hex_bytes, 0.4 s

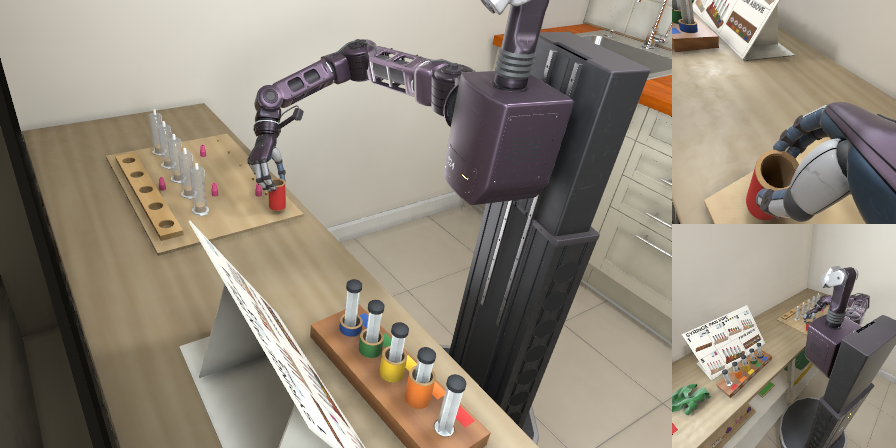R -101 678 1161, 38 90 -21, -47 -1 -88, 34, tips 13 16 104, 20 63 105, 5 64 105, -8 34 52, -17 33 47. Base. Camera 765, 3 56 83, 100 -6 0

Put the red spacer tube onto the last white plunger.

ADC9E96D07E27FC83DC1F80C8177F77FE7F37FD8008008008017FF7EE7F88017E4800800800
